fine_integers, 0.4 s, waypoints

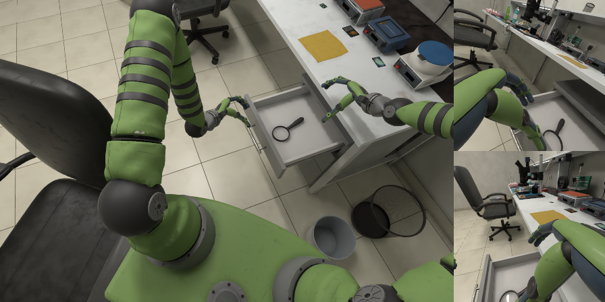R 675 -70 798, -3 58 -81, 96 25 15, 118, tips 15 -28 141, 23 110 144, 6 111 144. L 583 191 685, 41 -70 -58, -88 -46 -7, 71, tips 15 5 144, 23 -80 144, 6 -81 144. Camera 31 26 1511, 40 18 -90, 41 -91 0
67491,-6974,79836,-15789,-21578,-6669,11810,1513,-2764,14082,2341,11032,14417,580,11058,14351,58349,19102,68528,20924,-13245,11290,7051,1502,509,14389,2291,-8018,14374,584,-8066,14374

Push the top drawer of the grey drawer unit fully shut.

65520,-10924,85728,-16870,-17680,-8298,11810,1521,-2711,14159,2336,11055,14412,574,11075,14428,57800,16083,59400,20988,-13095,11234,5562,1507,-296,14556,2290,-7202,14377,581,-7243,14373
